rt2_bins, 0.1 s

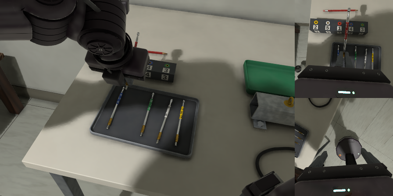R 369 71 185, 0 0 -100, 0 -100 0, 110. L 378 479 83, 28 34 -90, 77 -64 0, 6. Camera 248 114 441, 30 60 -74, 91 -42 3

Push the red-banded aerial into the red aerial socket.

0 128 128 128 128 128 128 0 131 136 129 140 119 129 255
